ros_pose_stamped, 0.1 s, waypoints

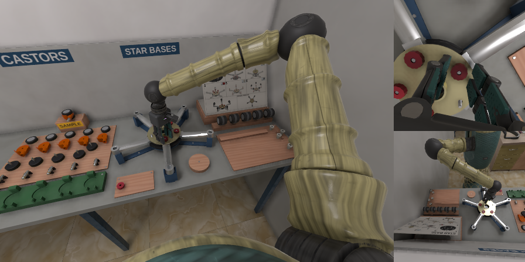R 695 -116 102, 0 -1 -100, -44 90 0, 40. Base. Head -24 42. Camera 127 -35 624, 68 -30 -66, -40 -91 0
pose: {position: {x: 0.6951, y: -0.1163, z: 0.1017}, orientation: {x: 0.226, y: -0.974, z: 0.003, w: 0.000}}
gripper: {position: 0.0402}
base: {forward: 0.0000, left: 0.0000, turn_left: 0.000}
head: {pan: -0.417, tilt: 0.725}

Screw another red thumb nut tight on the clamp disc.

pose: {position: {x: 0.6946, y: -0.1167, z: 0.1006}, orientation: {x: 0.347, y: -0.938, z: 0.002, w: 0.000}}
head: {pan: -0.415, tilt: 0.725}
